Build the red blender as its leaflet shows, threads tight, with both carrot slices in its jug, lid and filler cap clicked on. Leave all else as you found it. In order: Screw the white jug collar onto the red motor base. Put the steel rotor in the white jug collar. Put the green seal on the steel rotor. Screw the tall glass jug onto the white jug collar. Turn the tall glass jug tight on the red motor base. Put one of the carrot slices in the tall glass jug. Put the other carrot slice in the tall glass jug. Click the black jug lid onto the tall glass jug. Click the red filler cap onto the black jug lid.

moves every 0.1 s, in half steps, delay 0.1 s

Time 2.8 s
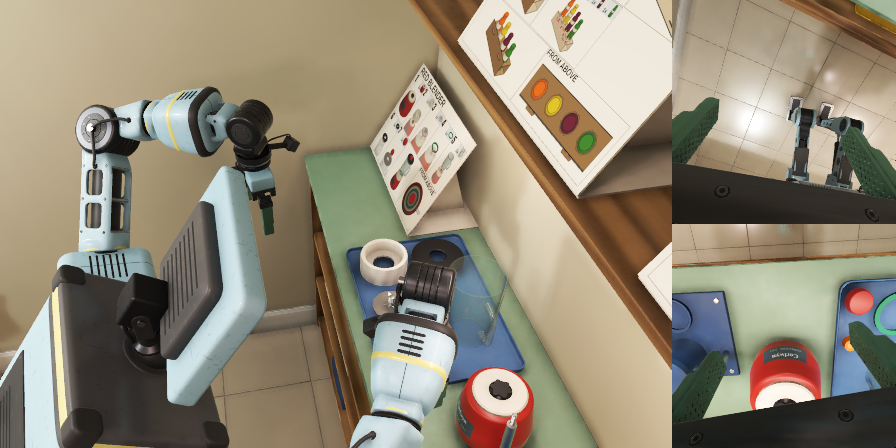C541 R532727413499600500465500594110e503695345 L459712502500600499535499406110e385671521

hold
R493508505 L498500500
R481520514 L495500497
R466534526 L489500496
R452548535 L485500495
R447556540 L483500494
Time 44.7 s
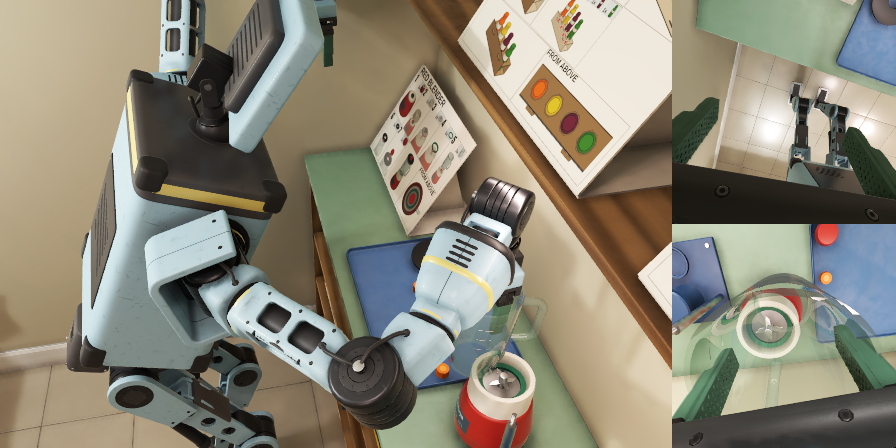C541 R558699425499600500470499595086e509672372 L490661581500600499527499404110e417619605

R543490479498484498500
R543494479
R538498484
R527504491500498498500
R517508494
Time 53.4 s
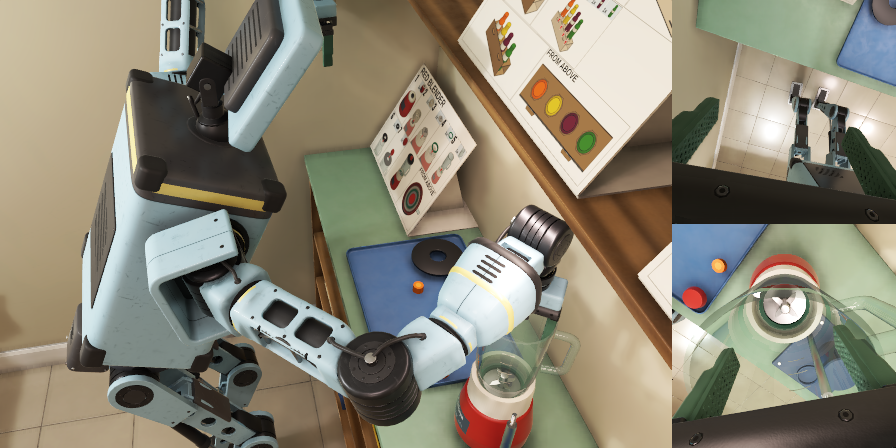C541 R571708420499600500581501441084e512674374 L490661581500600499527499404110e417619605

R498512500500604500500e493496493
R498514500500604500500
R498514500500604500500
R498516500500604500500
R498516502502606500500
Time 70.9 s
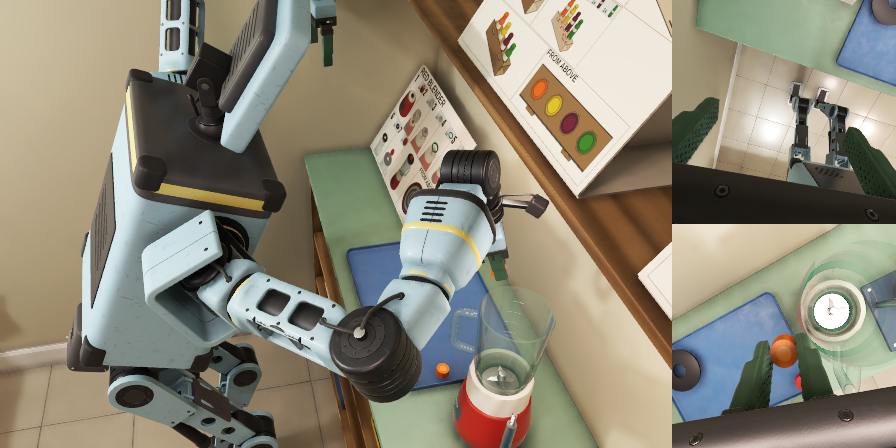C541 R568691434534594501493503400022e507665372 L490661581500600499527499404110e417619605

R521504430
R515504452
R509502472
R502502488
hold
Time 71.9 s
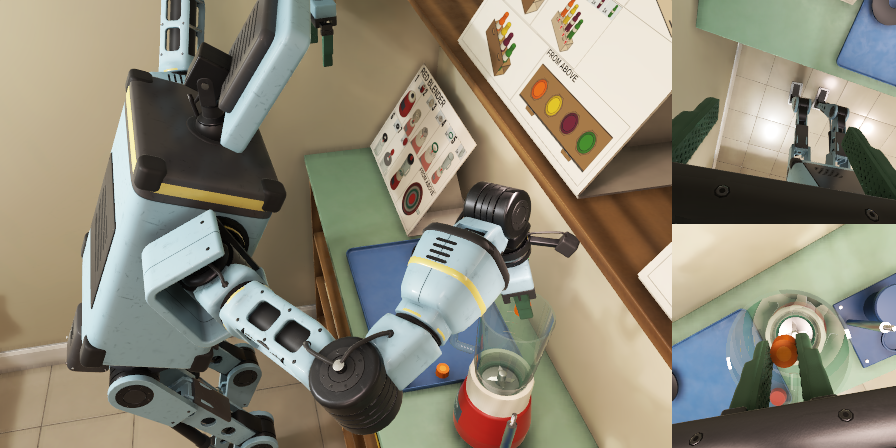C541 R572694420532595500492503400022e503668368 L490661581500600499527499404110e417619605

R492534502504508516500
R492534502504510520500
R492532502502510520500
R490530502502510520500
R490530502502510520500
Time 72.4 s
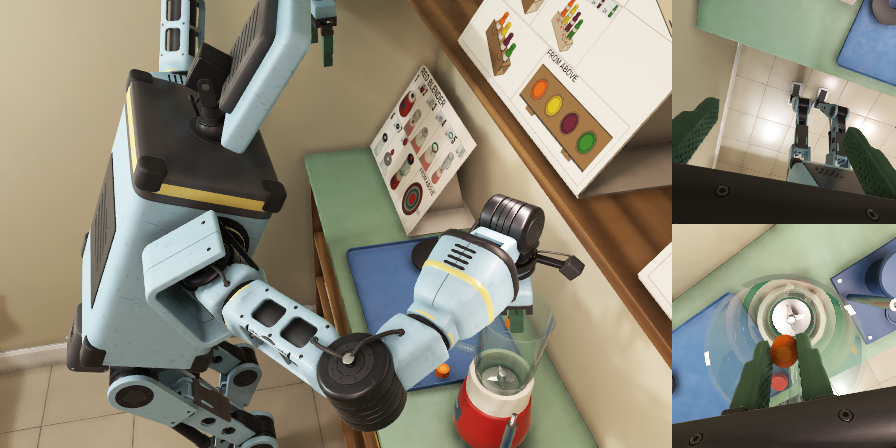C541 R570703421515599500483503402022e506669370 L490661581500600499527499404110e417619605

R490532502502508520500
R490534502500508520500
R492538502500508516500
R494536502500506510500
R496528502
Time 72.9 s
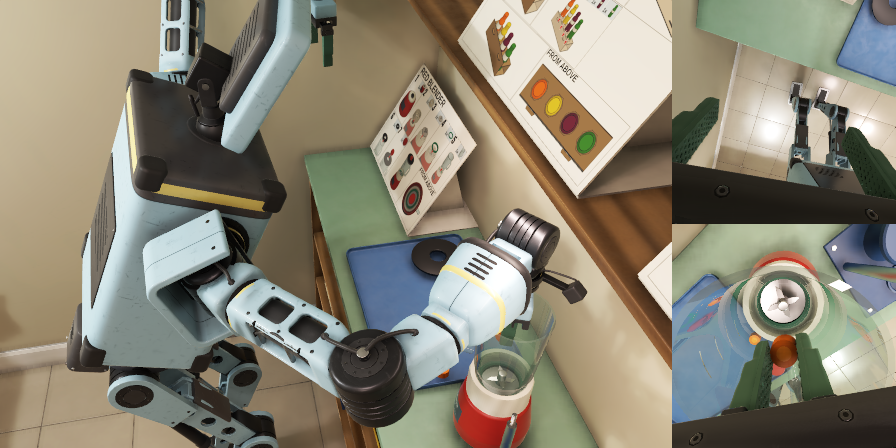C541 R568712421500600500475500403022e509671372 L490661581500600499527499404110e417619605

R498518502
hold
hold
hold
R500500500500500500518
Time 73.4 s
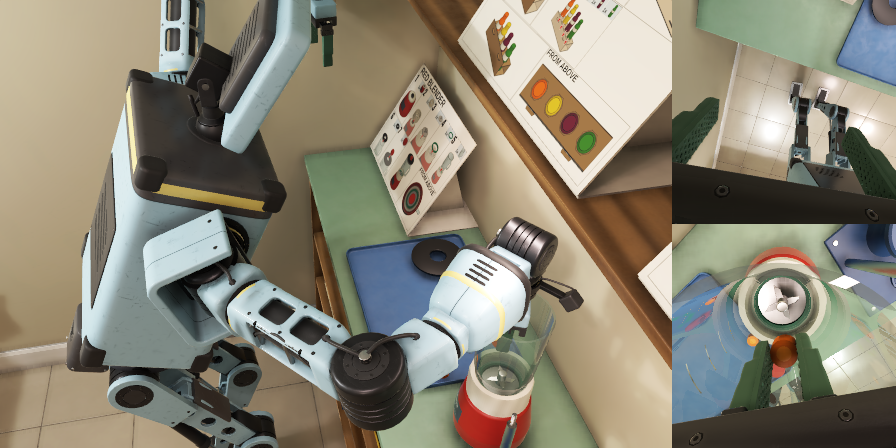C541 R567715421500600500475500403022e509672372 L490661581500600499527499404110e417619605

hold
hold
hold
R500492500
R500478500500502500500
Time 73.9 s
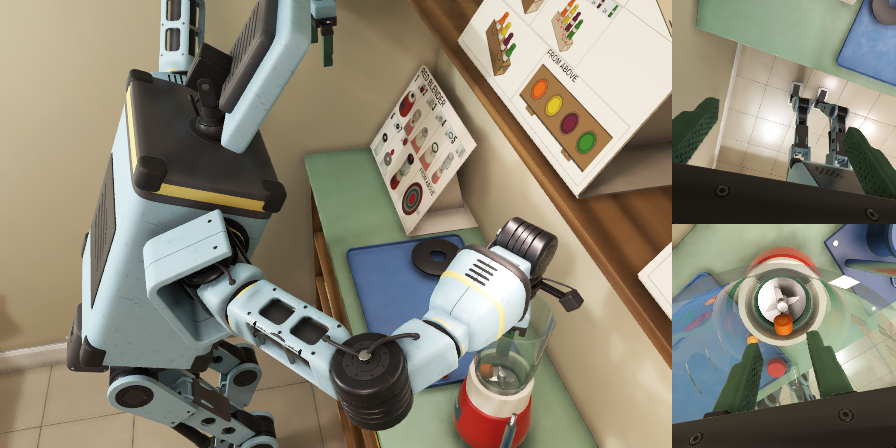C541 R567714421500600500475500403040e509672372 L490661581500600499527499404110e417619605

R500456500500510500500
R500436500500522500500
R500430500500528500500
R498436502500528500500e504470512
R494450506500524500500
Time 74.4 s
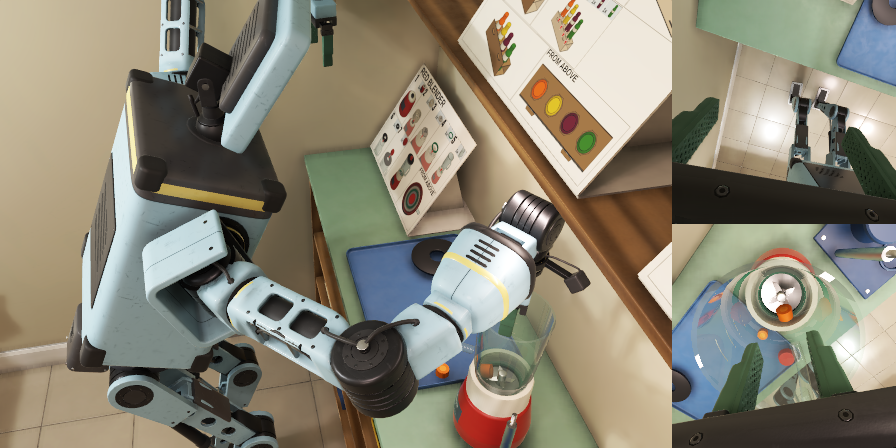C541 R567699421500600500457500410040e510666374 L490661581500600499527499404110e417619605

R486464510500520500500
R478476520500520500500
R467484531500524500500
R457496547500526500500
R449508565500528500500
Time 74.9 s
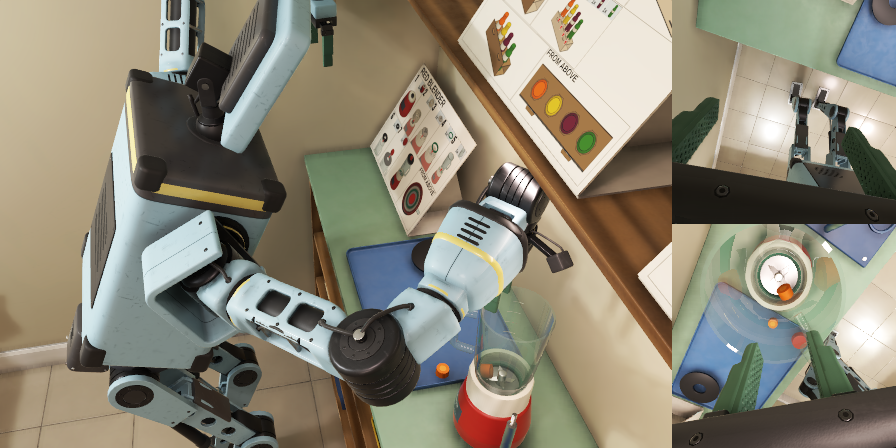C541 R561693427500600500441500419040e510664375 L490661581500600499527499404110e417619605

R446524573500522500500
R452540575e514498516
R462560569494502494500e518500520
R473578559484500484500e523502527
R479590548478500478500e529510533
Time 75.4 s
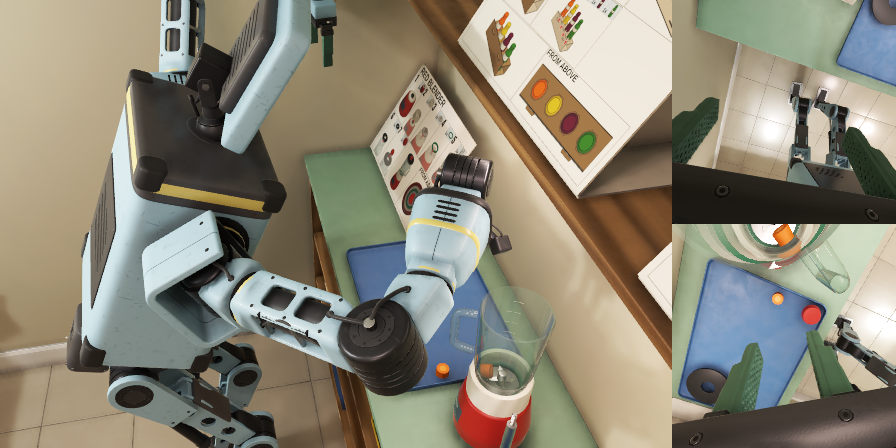C541 R548706447507600493431500428040e514663380 L490661581500600499527499404110e417619605

R485598538477498473500e533512541
R491604528475498473500e537518547
R494604520477500473500e539524555
R496606514477500473500e541530559
R498604510475500473500
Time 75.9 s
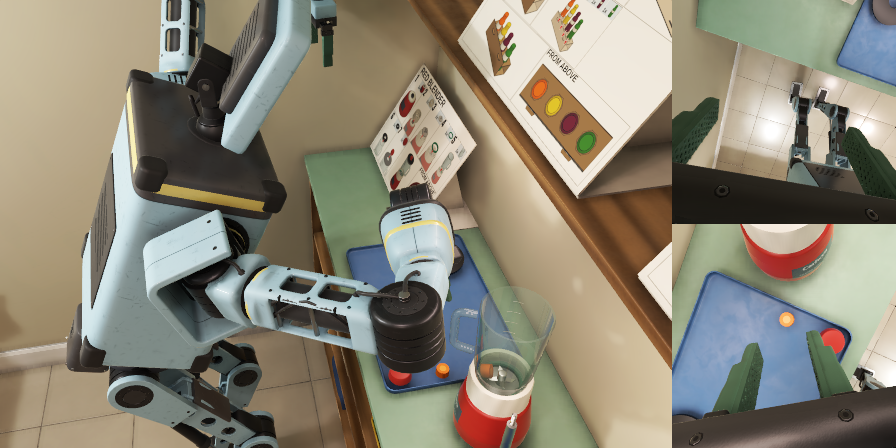C541 R546731454528592473431500427040e522667391 L490661581500600499527499404110e417620605

R500606506477500475500
R502606502480500478500
R504600496486500484500e521552546
R508586490
R510564488
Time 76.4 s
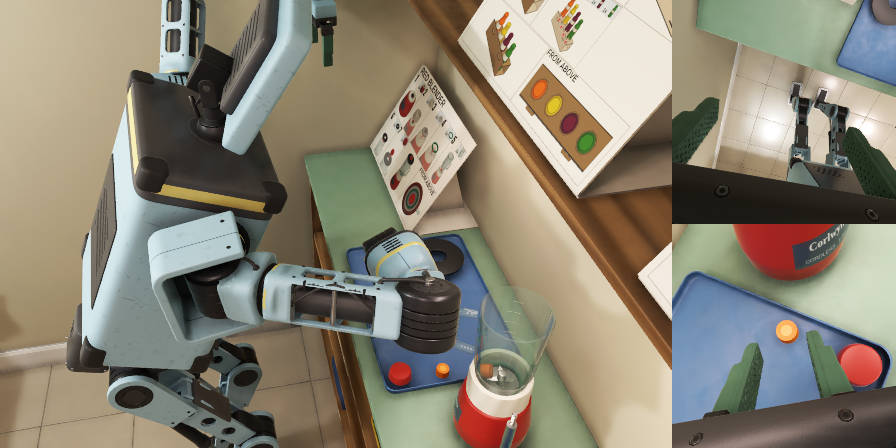C541 R547761454545578458431501427040e531683408 L490661581500600499527499404110e417620604

R508542488
R508520492
R504506498
R500502500
hold
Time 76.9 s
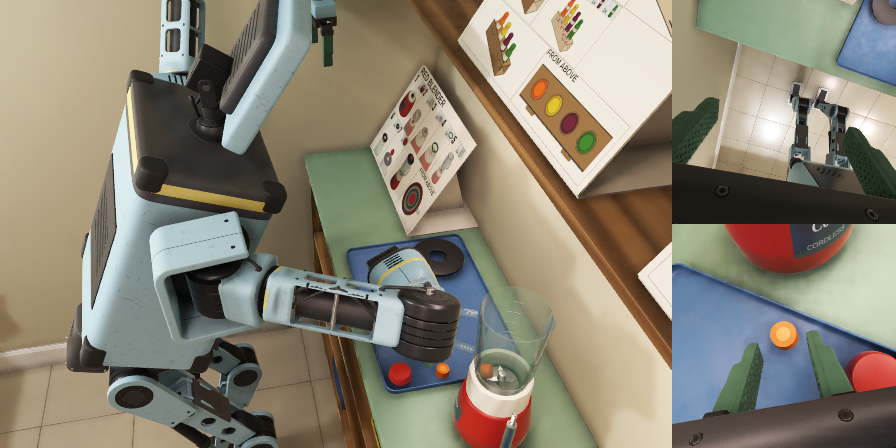C541 R548767452545579458431501427040e531686408 L490661581500600499527499404110e417620605

hold
R504506498
R510514496
R514522490
R516524488
R512520488
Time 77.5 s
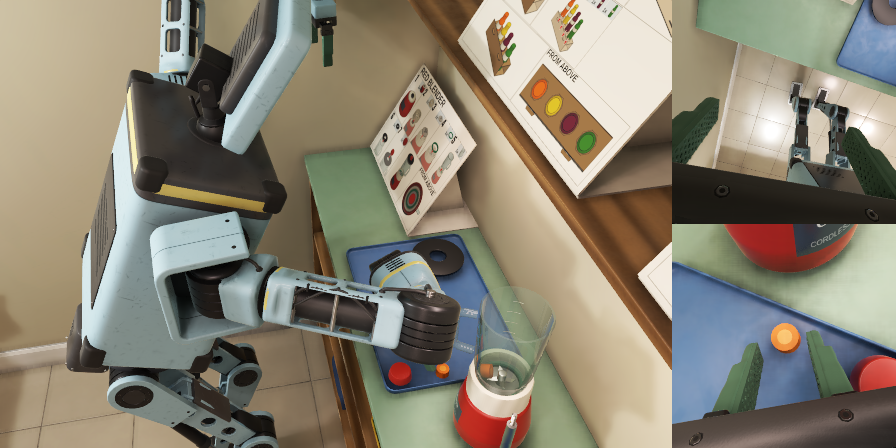C541 R550771451545579458431501427040e530688407 L490661581500600499527499404110e417620605

R508514492500498500478
hold
R500502500
R500502500
hold
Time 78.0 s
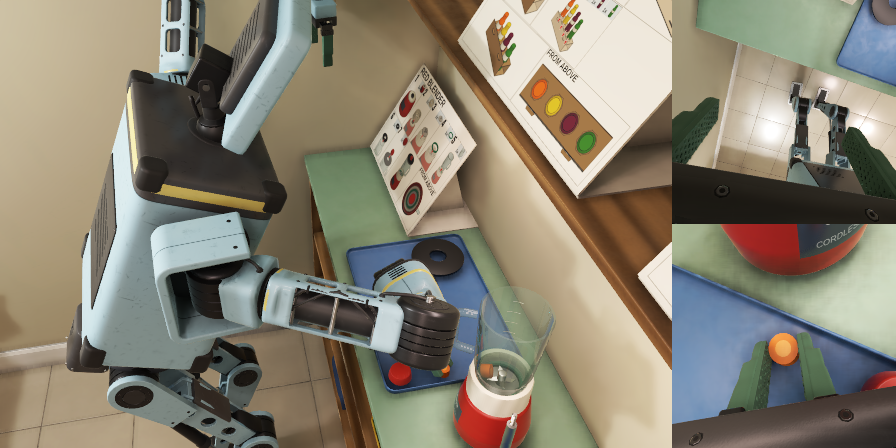C541 R552773450546579458432501427024e530689406 L490661581500600499527499404110e417620605

hold
R496490504500500500491
R490476510e502482504
R482450518e502472506
R475432523500498502500e502464508
R475426523498496504500e502460508
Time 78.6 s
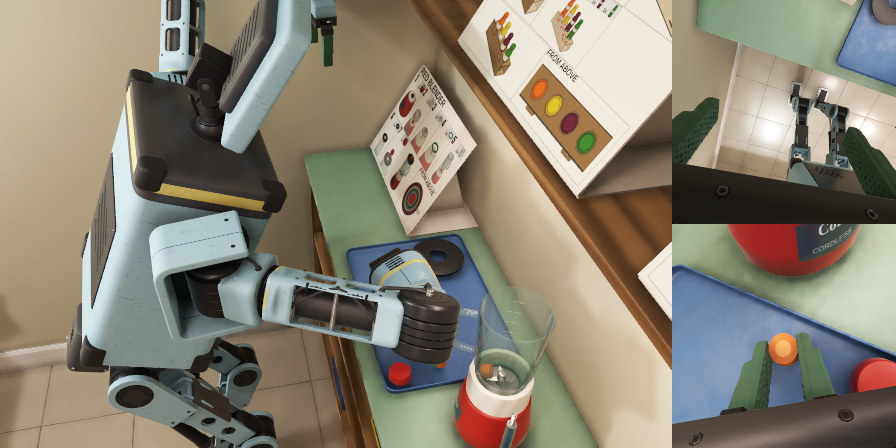C541 R548763453546579459433501426023e531684407 L490661581500600499527499404110e417619605

R480426518494492504500e502456506
R490418508492488506500e496450496
R498408498490486508500e490446484
R506398492490484510500e483438474 Le500496500
R508398486492482510500e477440465
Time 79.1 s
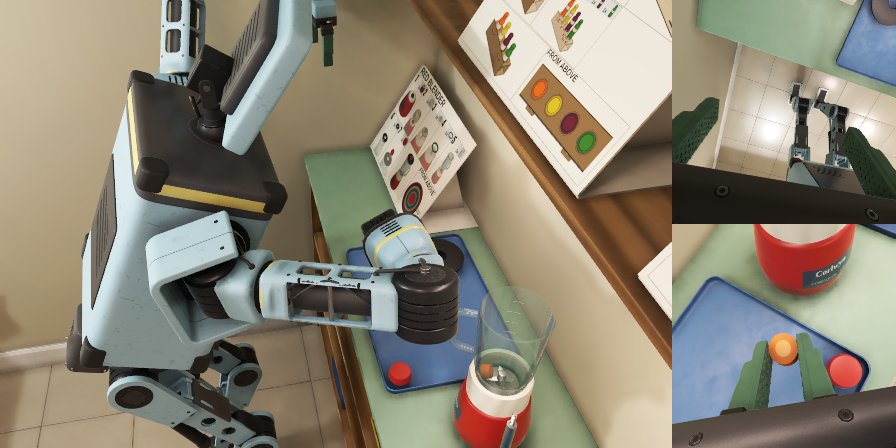C541 R546740454545579458442491419023e529670405 L490661581500600499527499404110e417620605

R514394488498480510500e469442455
R514404486504480510500e463452447
R516404484508480510500
R520400482510478508500
R523404476510476508500
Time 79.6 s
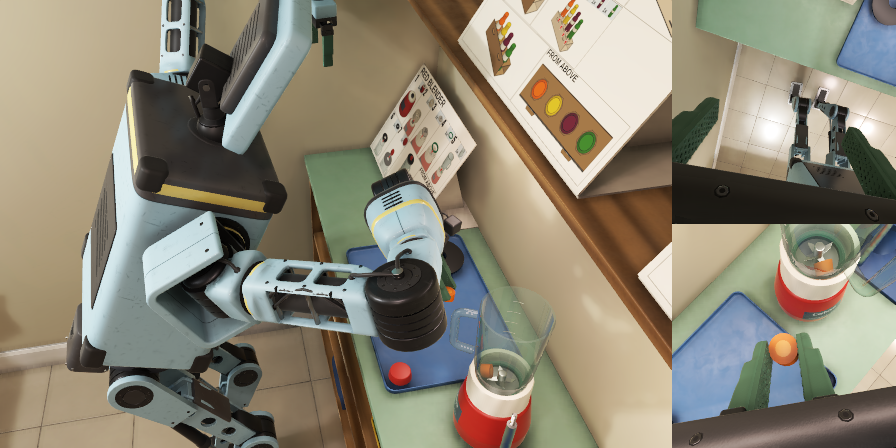C541 R550715451545584469458489410023e521659393 L490661581500600499527499404110e417620605

R527406473510476508500
R533414467510478506500
R537426459510478504500e461500453
R537448453508480504500e463504455
R539468447508484502500
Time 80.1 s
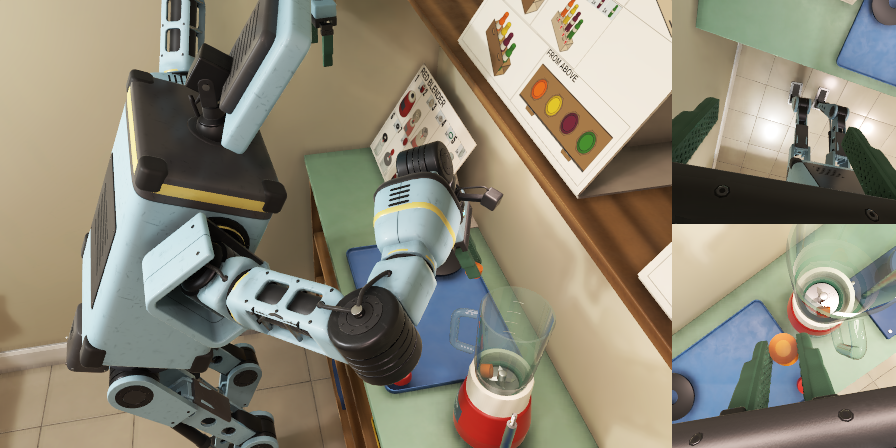C541 R559691441544589488480497402023e508657376 L490661581500600499527499404110e417619605

R547488437508486500500
R552502427508490500500
R547508431
R537508443502498500500
R525506461
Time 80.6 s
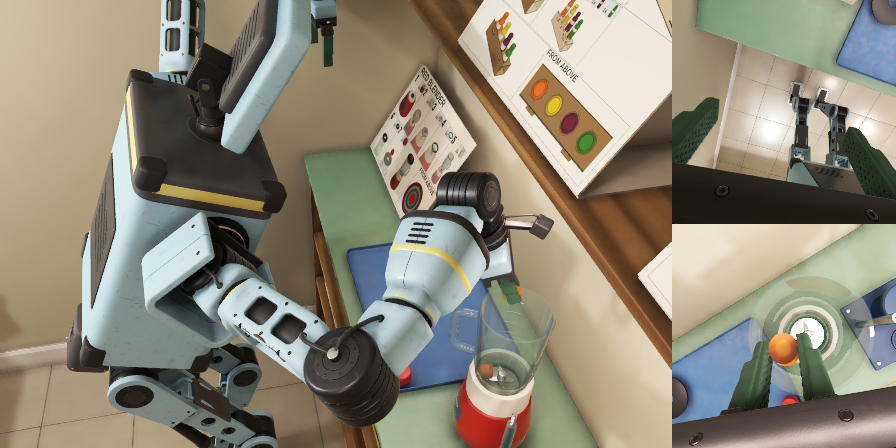C541 R570691425543590497488502401023e502664368 L490661581500600499527499404110e417619605

R517502476
R508500488
hold
hold
hold
R500512500500502502500
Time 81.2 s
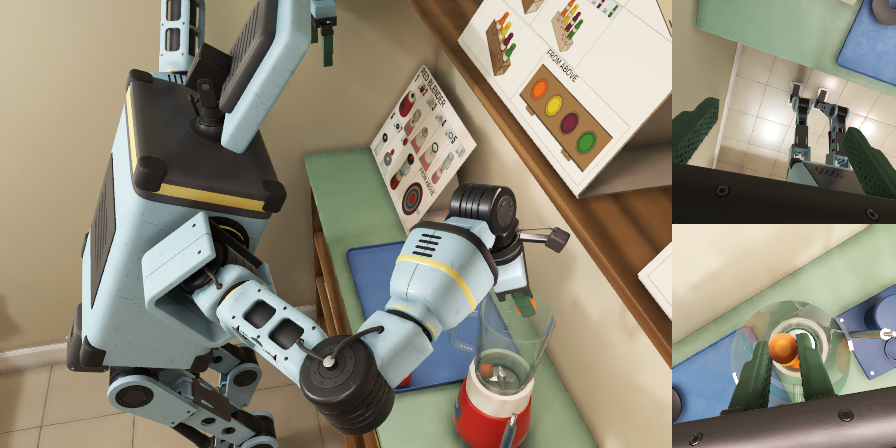C541 R573691420544590497488502401023e501666366 L490661581500600499527499404110e417619605

R500524500500502506500
R498532500502502512500
R498532500504502518500
R498532500504502522500e514496512
R498528500504504522500e514490514
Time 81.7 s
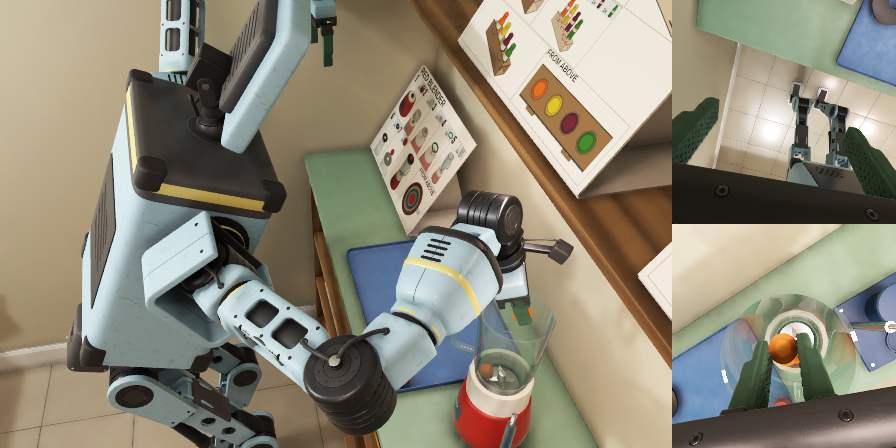C541 R573698420534594498486502401023e503666368 L490661581500600499527499404110e417619605

R498524500502504520500e514492514
R498524500502504520500e516498514
R498526500502504522500
R498526500502504522500
R498528500502502520500
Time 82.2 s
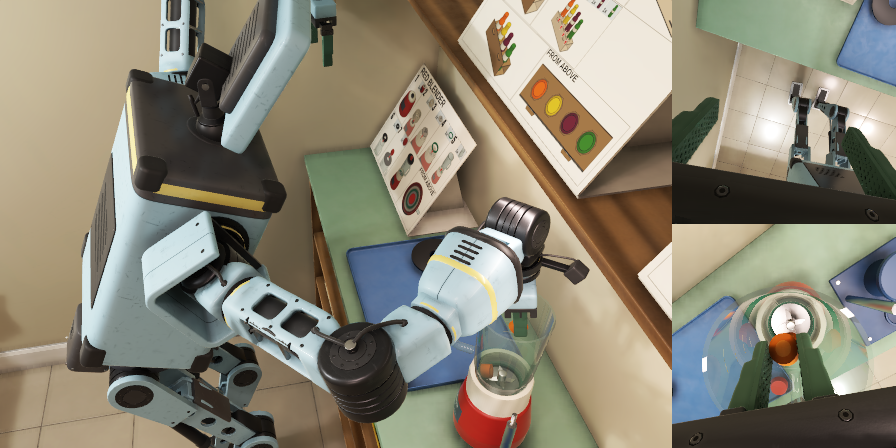C541 R573705420514599498482501402023e507665372 L490661581500600499527499404110e417619605

R498530500502502520500
R498534498502502516500
R500534500502502510500
R502526500
R500516500
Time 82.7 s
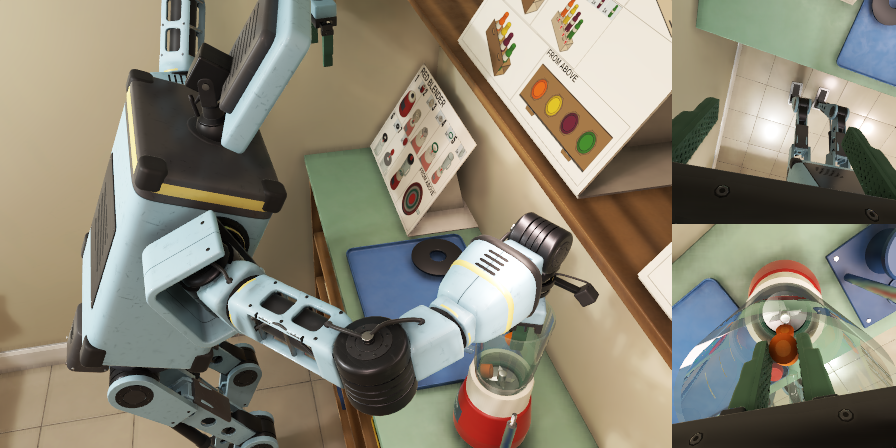C541 R572714420500600500480499402023e510668375 L490661581500600499527499404110e417619605

hold
R500502500
hold
hold
R500500500500500500517
hold
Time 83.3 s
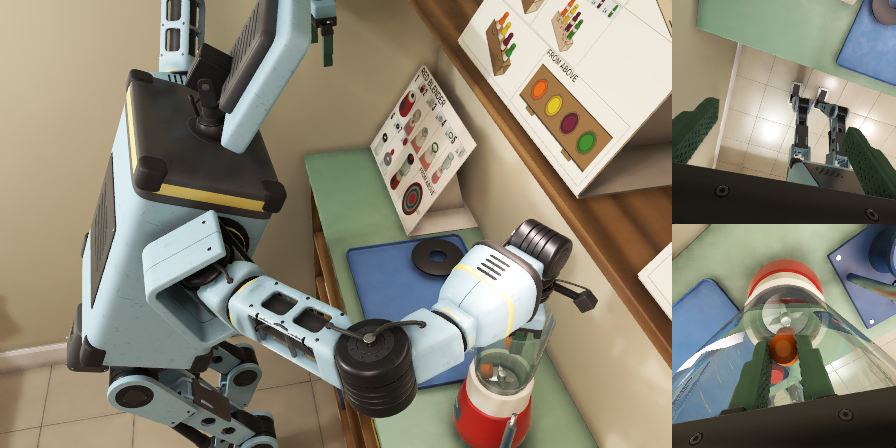C541 R572715420500600500480500402023e510668374 L490661581500600499527499404110e417619605

hold
hold
R500498500
R500486500
R500470500
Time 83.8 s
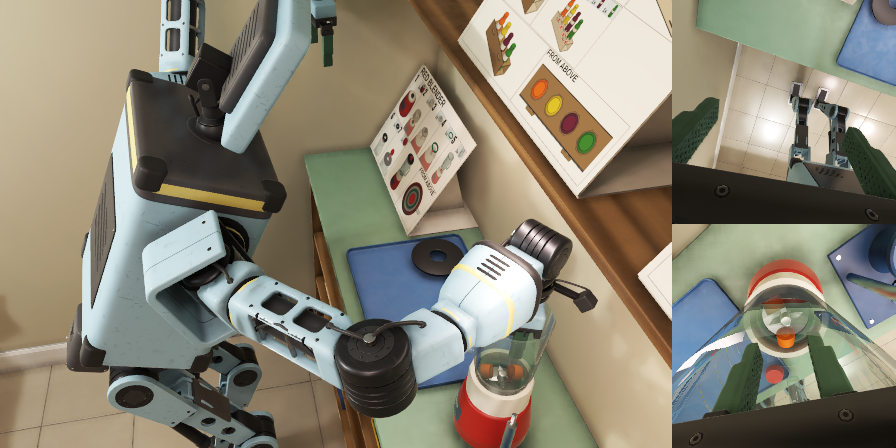C541 R572715420500600500480500402040e510668374 L490661581500600499527499404110e417619605

R500446500
R500428500
R500426502
R498438504500500500460
R490458518
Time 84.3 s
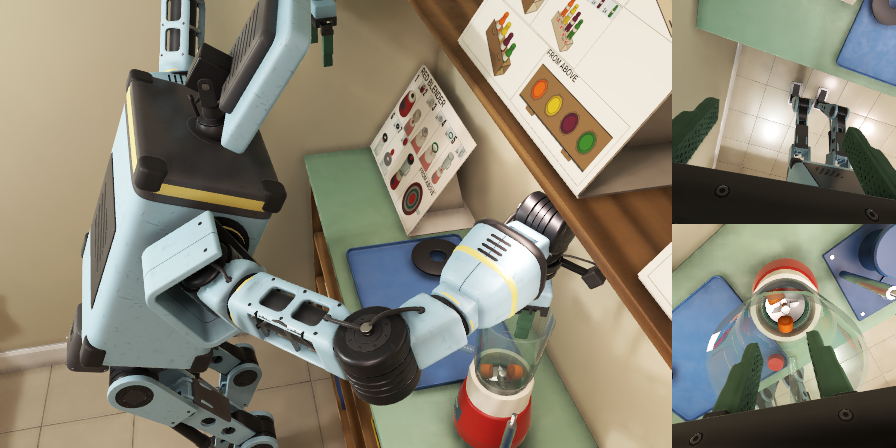C541 R572699420500600500480500402039e511662377 L490661581500600499527499404110e417619605

R479472538e504480512
R469486563498502500500e506478516
R462492583
R460502593
R462512597
